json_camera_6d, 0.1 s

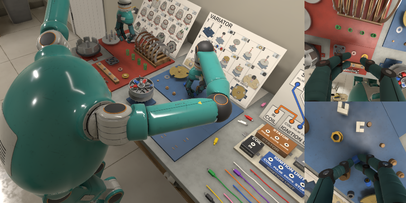R 200 -43 1130, -4 70 71, -100 2 -7, 4, tips 0 -11 145, 12 14 147, -12 5 145. L -127 -303 1161, -4 70 71, 74 50 -45, 20, tips 0 20 146, 12 -18 146, -12 -18 146. Base. Camera 1644, 4 -70 -71
{"right": {"position": [0.200, -0.043, 1.130], "rotation": [0.065, 0.711, -0.700, -0.997, 0.019, -0.075], "gripper": 0.004, "thumb": [0.000, -0.011, 0.145], "index": [0.012, 0.014, 0.147], "middle": [-0.012, 0.005, 0.145]}, "left": {"position": [-0.127, -0.303, 1.161], "rotation": [0.672, -0.505, 0.542, 0.739, 0.499, -0.452], "gripper": 0.020, "thumb": [0.000, 0.020, 0.146], "index": [0.012, -0.018, 0.146], "middle": [-0.012, -0.018, 0.146]}, "base": [0.000, 0.000, 0.000]}

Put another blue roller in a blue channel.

{"right": {"position": [0.200, -0.054, 1.120], "rotation": [0.135, 0.705, -0.696, -0.989, 0.056, -0.135], "gripper": 0.000, "thumb": [0.000, -0.007, 0.143], "index": [0.012, 0.009, 0.145], "middle": [-0.012, 0.005, 0.145]}, "left": {"position": [-0.127, -0.303, 1.161], "rotation": [0.672, -0.505, 0.542, 0.739, 0.499, -0.452], "gripper": 0.021, "thumb": [0.000, 0.020, 0.146], "index": [0.012, -0.017, 0.147], "middle": [-0.012, -0.018, 0.146]}, "base": [0.000, 0.000, 0.000]}
